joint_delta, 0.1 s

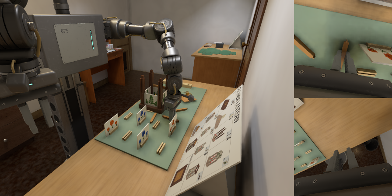R joints 131 47 -127 107 -78 24 -27, 490 -390 1086, 0 0 -100, -18 -98 0, 22. L joints 93 10 -126 75 -56 12 -21, 587 151 824, 0 0 -100, 3 -100 0, 11. Torso joints 745. Base. Camera 866 -509 1312, -49 74 -46, 84 55 -1

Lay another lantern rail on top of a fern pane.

R501501500502500500501500 L545514519539470516514489 B500500500
